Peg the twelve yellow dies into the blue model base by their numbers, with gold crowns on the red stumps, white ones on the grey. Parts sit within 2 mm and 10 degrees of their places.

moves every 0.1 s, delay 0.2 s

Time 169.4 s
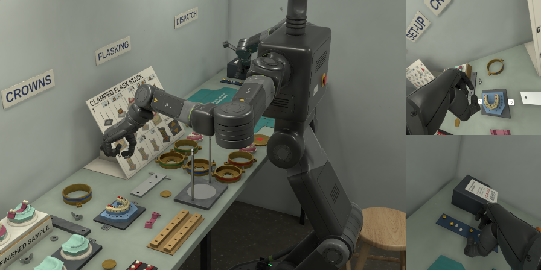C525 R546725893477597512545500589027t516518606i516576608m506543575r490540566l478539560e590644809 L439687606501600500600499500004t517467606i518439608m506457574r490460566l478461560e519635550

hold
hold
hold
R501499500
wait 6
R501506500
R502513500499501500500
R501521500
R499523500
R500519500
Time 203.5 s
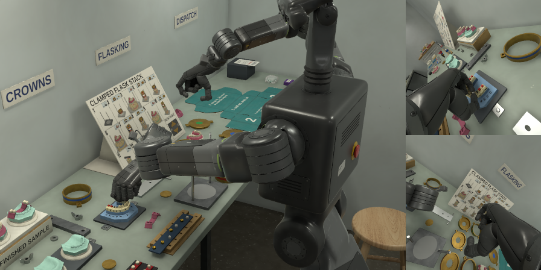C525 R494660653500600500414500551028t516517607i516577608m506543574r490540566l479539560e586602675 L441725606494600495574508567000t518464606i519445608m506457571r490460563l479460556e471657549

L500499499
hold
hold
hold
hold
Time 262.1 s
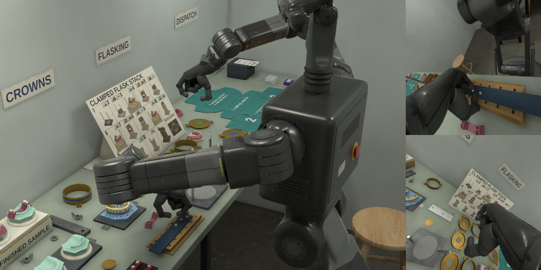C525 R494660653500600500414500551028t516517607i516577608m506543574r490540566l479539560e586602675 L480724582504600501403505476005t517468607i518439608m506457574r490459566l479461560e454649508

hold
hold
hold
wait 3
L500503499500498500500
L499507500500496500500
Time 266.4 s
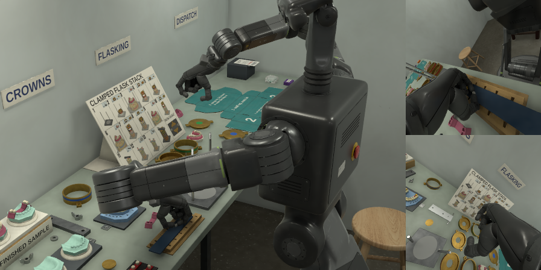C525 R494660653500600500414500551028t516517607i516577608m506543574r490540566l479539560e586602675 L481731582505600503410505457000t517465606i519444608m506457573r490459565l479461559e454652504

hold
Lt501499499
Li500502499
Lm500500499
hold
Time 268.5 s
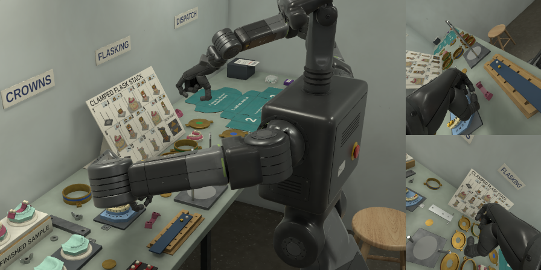C525 R493660653500600500414500551028t516517607i516577608m506543574r490540566l479539560e586602675 L453720591504600505450506413000t518465606i519445608m506457570r490459563l478461557e453645499

L469506510500489501500
L484507505
L494506502
hold
hold
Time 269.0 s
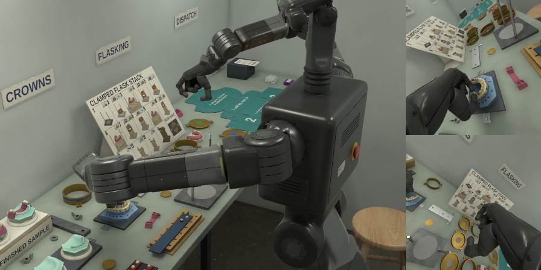C525 R494660653500600500414500551028t516517607i516577608m506543574r490540566l479539560e586602675 L434722597502600506482506402000t518465606i519445608m506457570r490459563l478461557e453646505

hold
hold
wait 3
L500500499
L500502500499501501500
L500503500
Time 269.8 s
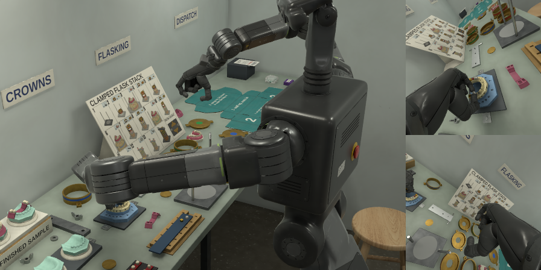C525 R494660653500600500414500551028t516517607i516577608m506543574r490540566l479539560e586602675 L433723597502600506482506402000t518465606i519445608m506457570r490459563l478461557e453647505

L501503500
L501502499
L501501499
L500501499
L500502499
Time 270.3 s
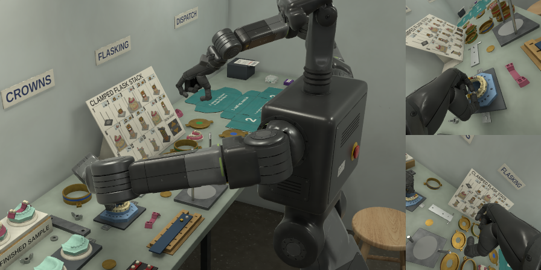C525 R494660653500600500414500551028t516517607i516577608m506543574r490540566l479539560e586602675 L433724597501600505481505402000t518465606i519445608m506457570r490459563l478461557e453647506

hold
L501501499
hold
hold
hold
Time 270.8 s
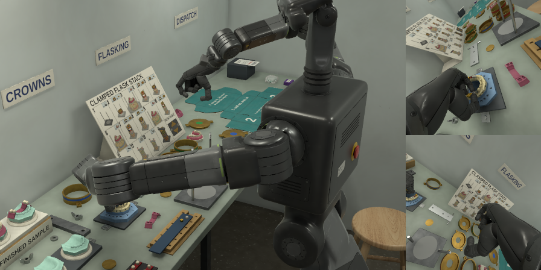C525 R494660653500600500414500551028t516517607i516577608m506543574r490540566l479539560e586602675 L433725597501600505481505402000t518465606i519445608m506457570r490459563l478461557e453648506

hold
hold
hold
hold
hold
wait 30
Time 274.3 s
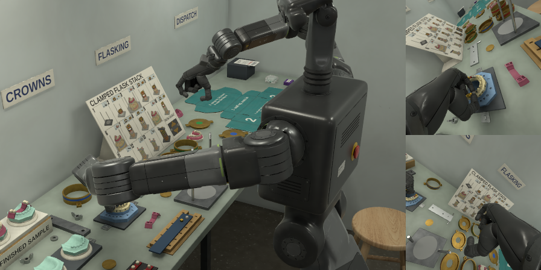C525 R494660653500600500414500551028t516517607i516577608m506543574r490540566l479539560e586602675 L433725597501600505481505402000t518465606i519445608m506457570r490459563l478461557e453648506

hold
hold
hold
hold
hold
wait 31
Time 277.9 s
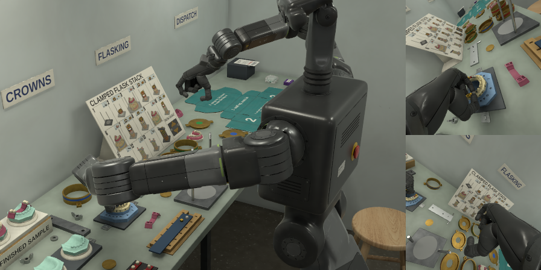C525 R494660653500600500414500551028t516517607i516577608m506543574r490540566l479539560e586602675 L433725597501600505481505402000t518465606i519445608m506457570r490459563l478461557e453648506

hold
hold
hold
hold
hold
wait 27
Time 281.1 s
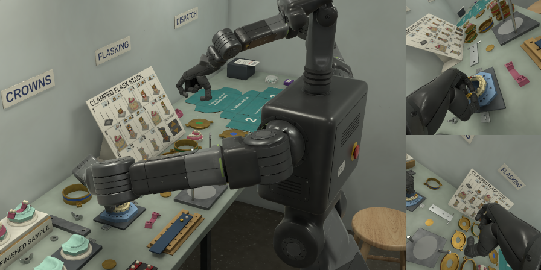C525 R494660653500600500414500551028t516517607i516577608m506543574r490540566l479539560e586602675 L433725597501600505481505402000t518465606i519445608m506457570r490459563l478461557e453648506

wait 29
Lt499499500
Lt500499500i500501500
Lt500501500i500499500
Lt501502500i500498500
Lt501503500i500498500
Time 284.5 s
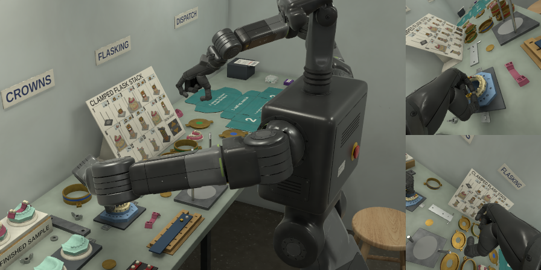C525 R494660653500600500414500551028t516517607i516577608m506543574r490540566l479539560e586602675 L433725597501600505481505402000t517465606i519445608m506457570r490459563l478461557e453648506

Lt500503500i499497500
Li499495500m500500501r500500501l500500501
Lt499499500m500500502r500500502l500500502
hold
Lm500500502r500500502
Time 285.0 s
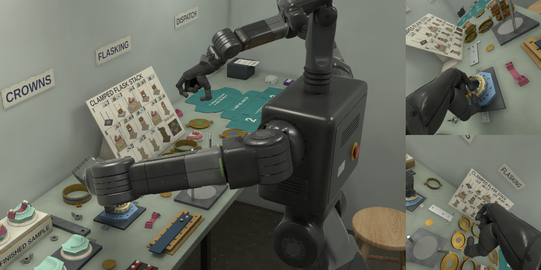C525 R494660653500600500414500551028t516517607i516577608m506543574r490540566l479539560e586602675 L433726597501600505481505402005t518469606i518440608m506457570r490459563l478461557e453648506

Lm500500502l501500501
Lm500500502
Lt500500501
hold
L501498500
L501493500
L503488499500501500500
L512486498500504500500
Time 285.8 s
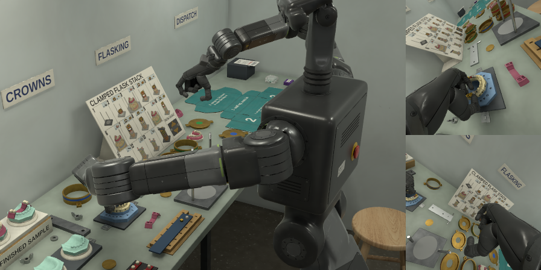C525 R494660653500600500414500551028t516517607i516577608m506543574r490540566l479539560e586602675 L433725597501600505481505402004t517467607i518439608m506457574r490459566l479461559e453648506

L524488497500509500500e499490493
L540493495500522500500e499497499
L550498495500535500500e501506505
L556502495500545499500e503513514
L557502495500548499500e503512523
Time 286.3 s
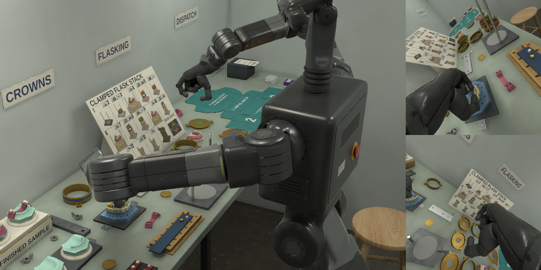C525 R494660652500600500414500551028t516517607i516577608m506543574r490540566l479539560e586602675 L444721596502600505462505408004t517467607i518439608m506457574r490459566l479461559e453645504

L557501495500549500500e503508530
L558502495500550500500e505507534
L556502495499546500500e506504535
L554503495499540499500e507503532
L545504495499526500500
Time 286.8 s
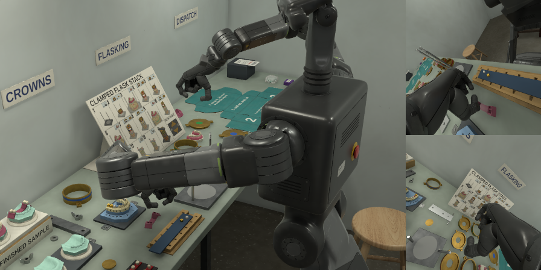C525 R494660653500600500414500551028t516517607i516577608m506543574r490540566l479539560e586602675 L471722594505600502407505464004t517467607i518439608m506457574r490459566l479461559e454649514

L534504496500514500500
L519505497
L508505498
L501503498
hold
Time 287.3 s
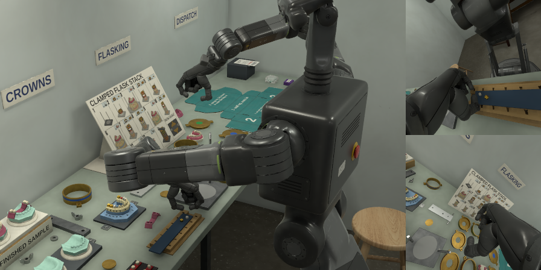C525 R494660653500600500414500551028t516517607i516577608m506543574r490540566l479539560e586602675 L488724592505600500400505496004t517467607i518439608m506457574r490459566l479461559e457651523

L500499499
hold
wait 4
L501503498
L502507497
L502512497
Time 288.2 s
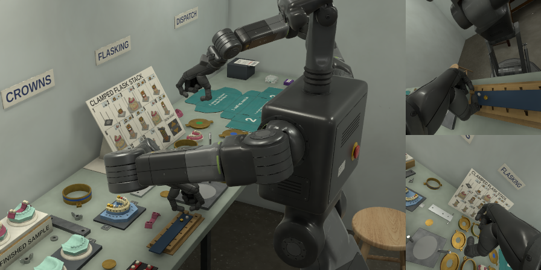C525 R494660653500600500414500551028t516517607i516577608m506543574r490540566l479539560e586602675 L488725592505600500400505495004t517467607i518439608m506457574r490459566l479461559e457651523

L501513498
L501511499
L500506499
L501502499
hold
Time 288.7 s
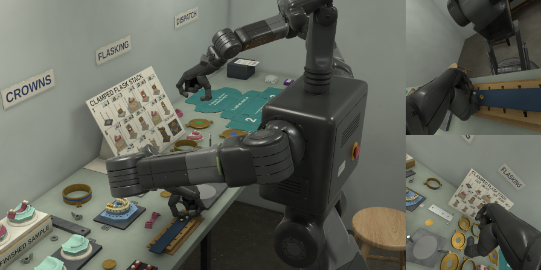C525 R494660653500600500414500551028t516517607i516577608m506543574r490540566l479539560e586602675 L489730592505600500400505495004t517467607i518439608m506457574r490459566l479461559e458655524

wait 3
Lt500500499
hold
hold
Lt500496500i500505500
hold
Li500505500
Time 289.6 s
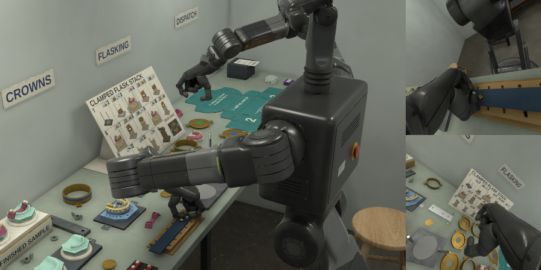C525 R494660653500600500414500551028t516517607i516577608m506543574r490540566l479539560e586602675 L489731592505600500400505495004t517467606i518439608m506457574r490459566l479461559e458655524

Lt500498500i500505500
Lt500502500i500501499
Li500501499m500500499r500500499l500500499
Lm500500498r500500498l500500498
L500500498t500499499i500502499
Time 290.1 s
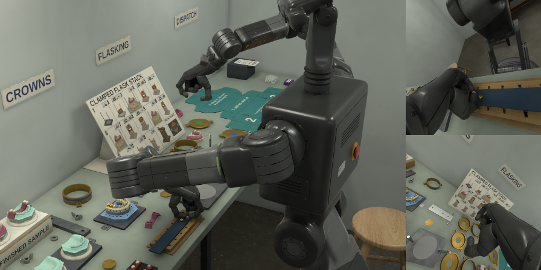C525 R494660653500600500414500551028t516517607i516577608m506543574r490540566l479539560e586602675 L489731592505600500400505495000t517464606i518444609m506457574r490459566l479461559e458655524

L500501498m500500498r500500498
Ll500500499
hold
Lm500500499
hold
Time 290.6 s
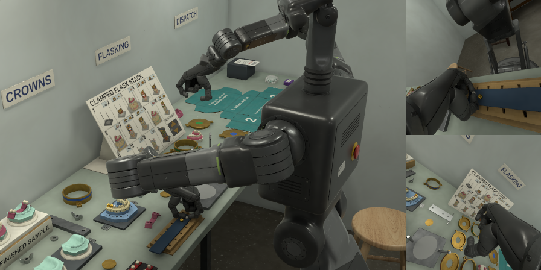C525 R494660653500600500414500551028t516517607i516577608m506543574r490540566l479539560e586602675 L489731592505600500400505495000t517465605i519445607m506457571r490459563l479461557e458655524

hold
hold
hold
L500500499
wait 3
L500499499
L500497499
L500495499
L501490499
L499485499501498499500
L488478500501492499500e494486490
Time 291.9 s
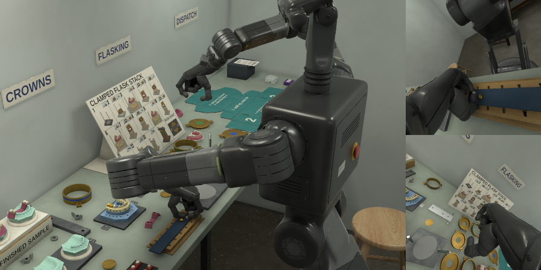C525 R494660653500600500414500551028t516517607i516577608m506543574r490540566l479539560e586602675 L489731592505600500400505495000t517465605i519445607m507457570r490459563l478461557e458655524

L475474501500482499500
L461479502500468500500
L453489502500457499500e493492463
L447495502501450500500e494493461
L447497503501448500500e496491465
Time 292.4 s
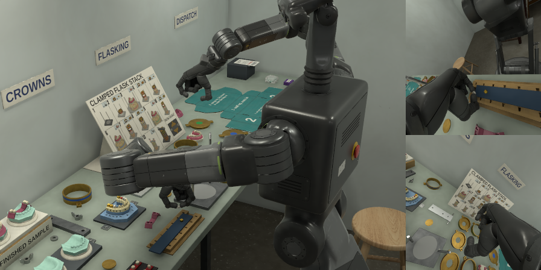C525 R494660653500600500414500551028t516517607i516577608m506543574r490540566l479539560e586602675 L481722593506600501404506473000t517465605i519445607m507457570r490459563l478461557e455650517

L448498503501448500500e497488471
L448497504501448500500e497482481
L447497505501451500500e497478491
L449498505501456500500e497474503
L457501503501471501500
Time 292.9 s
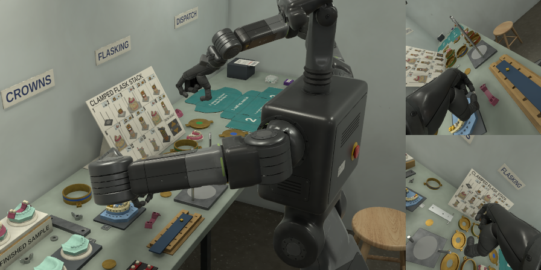C525 R494660652500600500414500551028t516517607i516577608m506543574r490540566l479539560e586602675 L455720595503600506458506410000t517465605i519445607m507457570r490459563l478461557e453644501

L466505503501484501500
L482508501
L493507500
L500503499500500501500
hold
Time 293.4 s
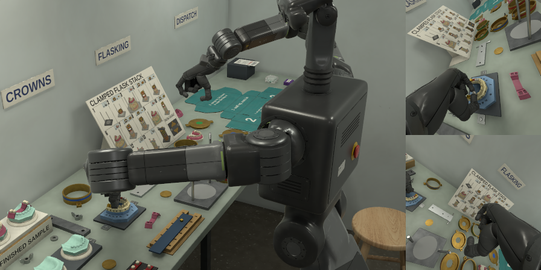C525 R494660653500600500414500551028t516517607i516577608m506543574r490540566l479539560e586602675 L435722597501600508501508400000t517465605i519445607m507457570r490459563l478461557e452640503

hold
hold
hold
hold
hold
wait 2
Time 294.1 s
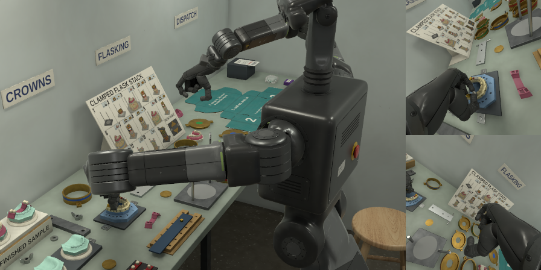C525 R494660653500600500414500551028t516517607i516577608m506543574r490540566l479539560e586602675 L435723597500600508501508400000t517465605i519445607m507457570r490459563l478461557e452641503

hold
L501498500
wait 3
L500500500498501500500
L500501500496502499500
L500502500
L501502500
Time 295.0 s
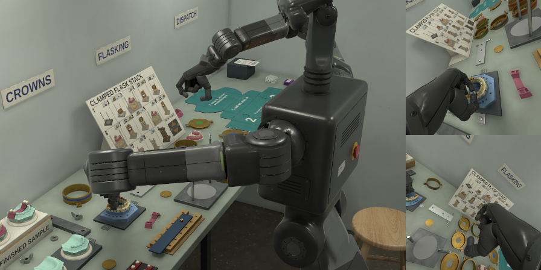C525 R494660652500600500414500551028t516517607i516577608m506543574r490540566l479539560e586602675 L435723597500600506500506400000t517465605i519445607m507457570r490459563l478461557e452640504

L500502499
L501501499
L501502499
L501502499
hold
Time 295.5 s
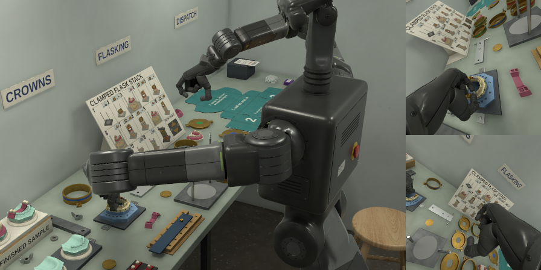C525 R494660653500600500414500551028t516517607i516577608m506543574r490540566l479539560e586602675 L435724597501600504500504400000t517465605i519445607m507457570r490459563l478461557e452642505

L501501499
hold
hold
hold
hold
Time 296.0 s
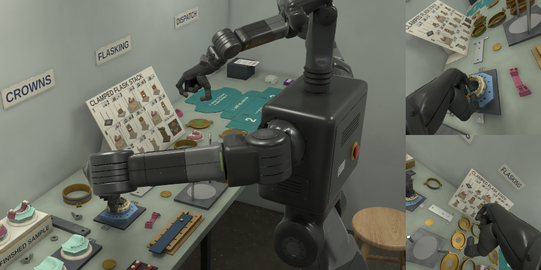C525 R494660653500600500414500551028t516517607i516577608m506543574r490540566l479539560e586602675 L435725597501600504500504400000t517465605i519445607m507457570r490459563l478461557e452642505

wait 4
Li500501500
Lt500501500i500499500
Lt500502500i500498500
Lt500503501i500497500
Lt500503500
Lt500501500i499496500m500500502r500500501l500500501
Lr500500502l500500502
Lm500500502
Lt501499501m500500502r500500502
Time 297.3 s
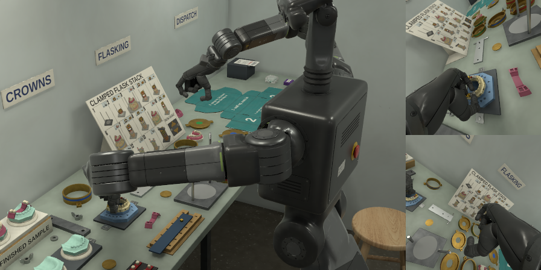C525 R494660653500600500414500551028t516517607i516577608m506543574r490540566l479539560e586602675 L435725597501600504499504400004t517468606i519441607m507457571r490459563l478461557e452642505

Ll501500501
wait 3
L500496499t500501500
L500491499
L506487498499501500500
L519487496499505500500
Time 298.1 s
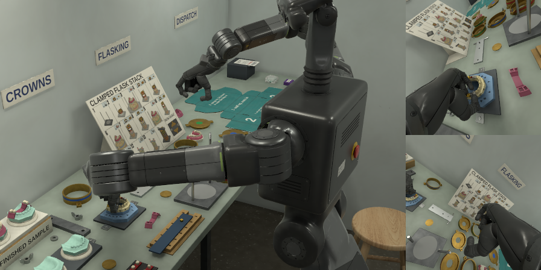C525 R494660653500600500414500551028t516517607i516577608m506543574r490540566l479539560e586602675 L435725597501600504500504400004t518467607i518439607m507457574r490460566l479461559e452642505

L534490494499513501500i500499500e499490493
L550496491499526501500e500502492
L561500489499538501500e501511495
L566503488498544500500e502518500
L567502489499544500500e502514507
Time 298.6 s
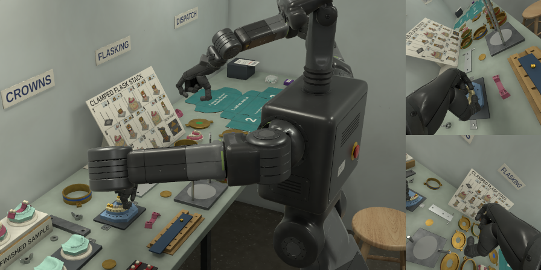C525 R494660653500600500414500551028t516517607i516577608m506543574r490540566l479539560e586602675 L449721594500600502476502403005t518468607i518438607m507457574r490460566l479461559e452638502

L564503489499541501500e501509513
L556504490499532501500e501506514
L544504492499520500500e500502511
L530504495e501503506
L515505496500502500500e501504504
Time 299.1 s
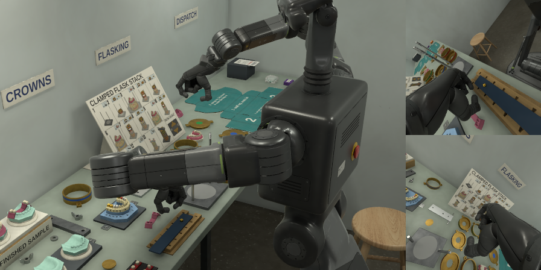C525 R494660653500600500414500551028t516517607i516577608m506543574r490540566l479539560e586602675 L479723589499600500422499437005t518468607i518438607m507457574r490460566l479461559e453644505

L505504498e501504502
Le500502501
hold
hold
hold
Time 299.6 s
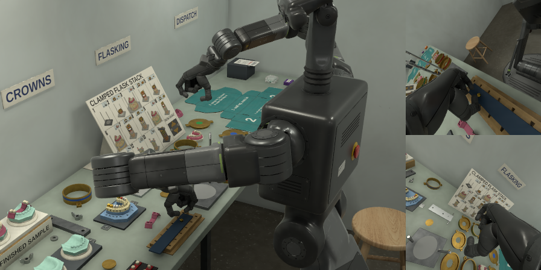C525 R494660653500600500414500551028t516517607i516577608m506543574r490540566l479539560e586602675 L484725588499600500420499440005t518468607i518438607m507457574r490460566l479461559e453645507

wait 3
L501503498500502499500
L501507498500504499500
L501511498500504499500
L500512499
L501511499
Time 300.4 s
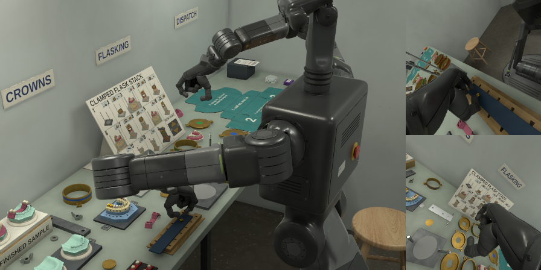C525 R494660653500600500414500551028t516517607i516577608m506543574r490540566l479539560e586602675 L485726588500600500418500442005t518468607i518438607m507457574r490460566l479461559e453646507

L500506499
hold
hold
L501500499t500497500i500502500
Lt500495500i501505501
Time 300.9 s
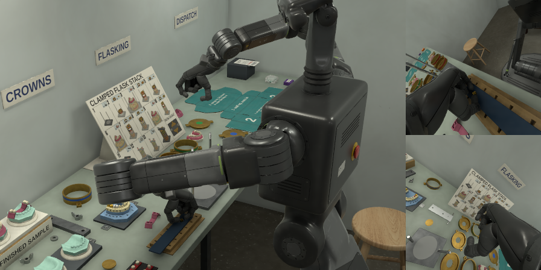C525 R494660653500600500414500551028t516517607i516577608m506543574r490540566l479539560e586602675 L484731588500600500417500444005t518468607i518438607m507457574r490460566l479461559e454649508

hold
Li501505500
Li500506500
Lt500503499i500502499
Lt500501498m500500499r500500498l500500499
Lt500498498i500503498m500500497r500500497l500500498
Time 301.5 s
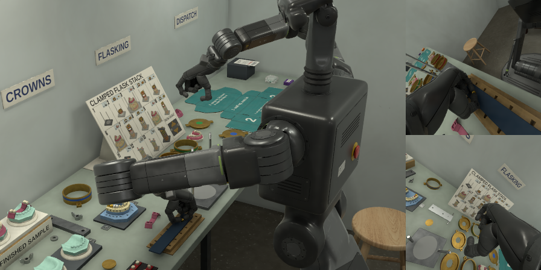C525 R494660653500600500414500551028t516517607i516577608m506543574r490540566l479539560e586602675 L485731588500600500417500444000t518464607i519443609m507457574r490460566l479461559e454649508

Li500503499
Lt500498500m500500497r500500498l500499498
Ll500499498
Lr500499499
L500498499
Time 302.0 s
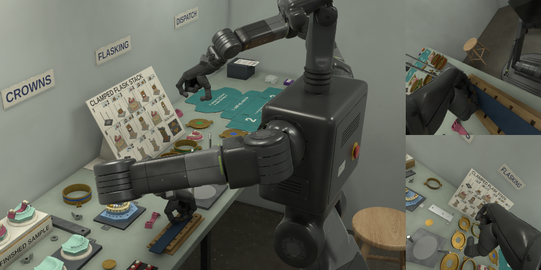C525 R494660653500600500414500551028t516517607i516577608m506543574r490540566l479539560e586602675 L485731588500600500417500444000t518465606i519445608m507457571r490460563l479461557e454649508

L500496499
L500492499
L500487499
L494481502500499500500e498488500
L482476508500496500500e498487501
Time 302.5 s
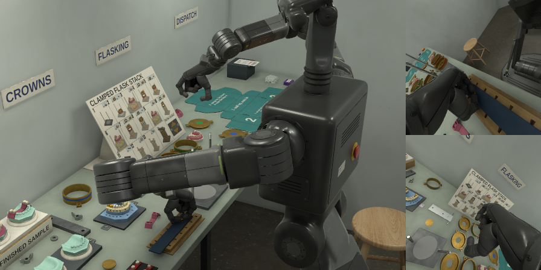C525 R494660653500600500414500551028t516517607i516577608m506543574r490540566l479539560e586602675 L485730588500600500417500444000t518465606i519445608m507457570r490459562l478460556e454649508

L465477516500491500500e498488503
L450485522500484499500e500497506
L441493526501480499500e501502512
L436496529501478500500e503504516
L438498528501480500500e504506522
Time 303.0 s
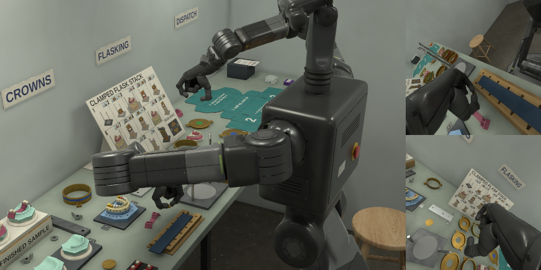C525 R494660653500600500414500551028t516517607i516577608m506543574r490540566l479539560e586602675 L473721594501600500424500435000t518465606i519445608m507457570r490459562l478460556e453644509

L442497526501482500500e505507527
L450499522500487501500e507508529
L462502517500492501500e508509530
L477504511
L490505504
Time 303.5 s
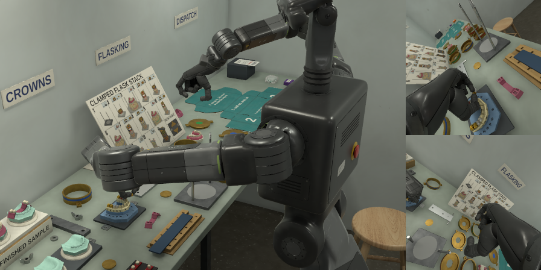C525 R494660653500600500414500551028t516517607i516577608m506543574r490540566l479539560e586602675 L443720607502600501448502414000t518465606i519445608m507457570r490459562l478460556e455647520

L498504500
hold
hold
hold
hold
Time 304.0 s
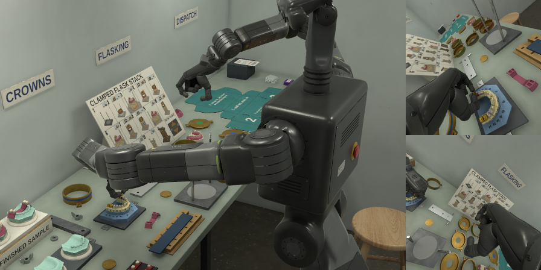C525 R494660653500600500414500551028t516517607i516577608m506543574r490540566l479539560e586602675 L437722610501600501451502413000t518465606i519445608m507457570r490459562l478460556e457650526

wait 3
L501500499501497500500
L501501499501496501500
L501503499
L501502499500499500500
L501502499
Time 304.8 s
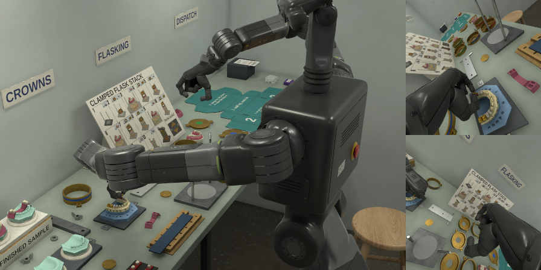C525 R494660653500600500414500551028t516517607i516577608m506543574r490540566l479539560e586602675 L437723610500600502454502411000t518465606i519445608m507457570r490459562l478460556e457650525

L501501499
L501501499
L500501499
L500501499
L500501499
